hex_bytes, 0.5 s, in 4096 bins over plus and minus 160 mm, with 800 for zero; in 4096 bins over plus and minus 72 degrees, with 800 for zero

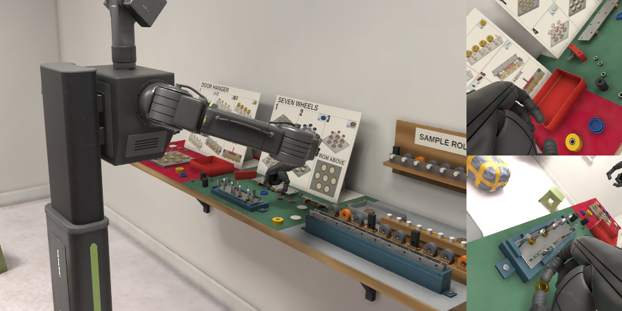R 137 585 1689, 0 100 0, -80 1 61, 5, tips 15 26 90, 16 49 91, 5 37 56, -8 34 50, -18 33 46. L -231 490 2052, 0 100 0, -95 0 -32, 12, tips 14 -22 91, 14 -56 91, 6 -37 62, -8 -34 56, -19 -34 49. Base. Camera 640, 0 27 96, 100 -1 0

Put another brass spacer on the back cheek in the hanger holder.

7F0D6B76280A802657FFF8008008008008008008008008008008008008008008007FC801802800800800D80800800800800800800800800800800800800800800800800800800
